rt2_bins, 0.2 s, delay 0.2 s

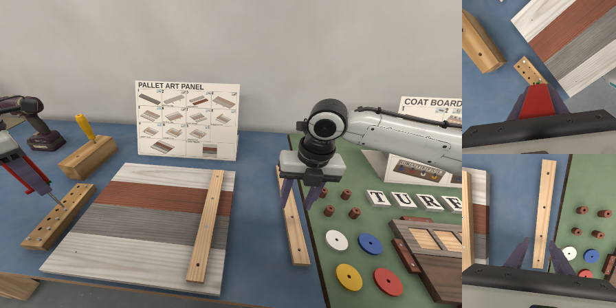R 454 -176 88, 0 0 -100, -11 -99 0, 54. L 472 497 145, 0 1 -100, -60 -80 -1, 42. Base. Head 0 40. Camera 155 0 515, 77 0 -64, 0 -100 0

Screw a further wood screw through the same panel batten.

0 128 128 128 128 128 128 147 128 128 125 127 129 128 191 128 128 128 128 128
